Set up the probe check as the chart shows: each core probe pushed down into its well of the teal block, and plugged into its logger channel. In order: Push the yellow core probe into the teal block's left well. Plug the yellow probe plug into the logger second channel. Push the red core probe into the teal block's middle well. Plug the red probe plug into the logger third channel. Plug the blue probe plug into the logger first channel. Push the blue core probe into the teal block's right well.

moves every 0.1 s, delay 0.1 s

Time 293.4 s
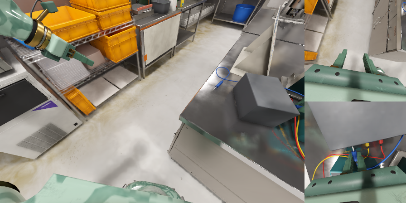C552 R634586305499600500529500596013e631531233 L433560344537581545577500436050e364536268

R500520499
R500517500
R500511500
R500506499
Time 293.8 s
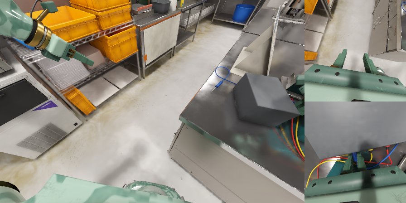C552 R634595305498600500529500596013e631534233 L433560344537581545577500436050e364536268

R500503499
hold
hold
R498499501
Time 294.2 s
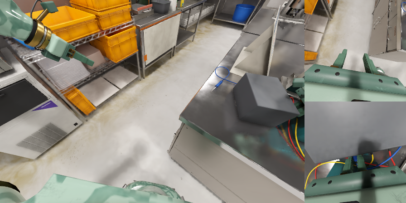C552 R634597305498600501529500596013e631534233 L433560344537581546577500436050e364536268

R496499501
R495499501
R493499502
R487499503
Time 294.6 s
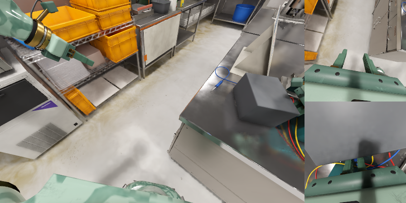C552 R633597306498600501529500596013e631534233 L433560344537581545577500436050e364536268

R481499506
R484499505
hold
R494499502
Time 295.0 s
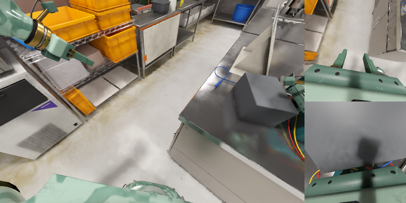C552 R628597307500600500529500596013e630534235 L433560344537581546577500436050e364537268

R496499501
hold
R496499502
hold
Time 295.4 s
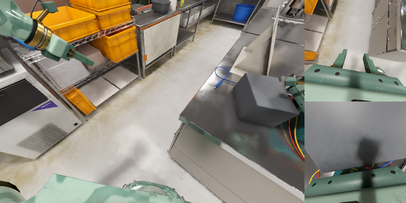C552 R629597307499600500529500596013e630534234 L433560344537581546577500436050e364537268

hold
R499499500500500500500
hold
hold
hold
